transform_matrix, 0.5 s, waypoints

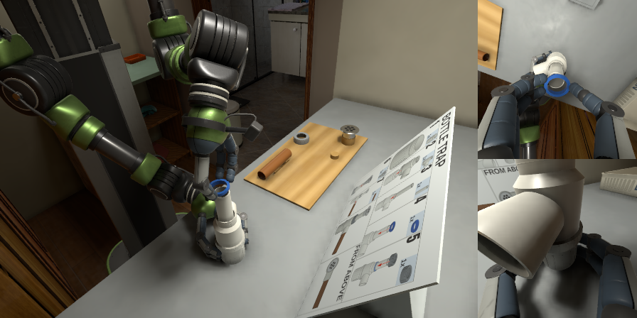R 527 108 25, 95 -9 -30, -10 -99 0, 49, tips 0 -33 145, 12 33 146, -12 34 146. L 533 104 215, 0 0 -100, 57 -82 1, 34, tips 0 27 145, 12 -24 146, -12 -25 147. Base. Camera 890 -50 544, -70 40 -59, 55 83 -10
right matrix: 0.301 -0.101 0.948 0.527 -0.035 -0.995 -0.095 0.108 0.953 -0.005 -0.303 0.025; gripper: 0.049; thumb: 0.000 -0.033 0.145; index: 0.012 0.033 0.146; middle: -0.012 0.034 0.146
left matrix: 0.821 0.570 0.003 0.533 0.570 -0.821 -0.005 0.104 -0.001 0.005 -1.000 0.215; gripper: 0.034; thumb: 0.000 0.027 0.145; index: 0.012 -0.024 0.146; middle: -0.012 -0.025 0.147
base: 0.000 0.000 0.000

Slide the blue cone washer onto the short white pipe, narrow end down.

right matrix: 0.313 -0.094 0.945 0.527 -0.027 -0.996 -0.090 0.107 0.950 0.003 -0.314 0.025; gripper: 0.035; thumb: 0.000 -0.001 0.133; index: 0.012 0.005 0.137; middle: -0.012 0.007 0.139
left matrix: 0.821 0.571 -0.015 0.533 0.569 -0.821 -0.050 0.108 -0.041 0.032 -0.999 0.208; gripper: 0.021; thumb: 0.000 0.024 0.144; index: 0.012 -0.021 0.145; middle: -0.012 -0.021 0.146
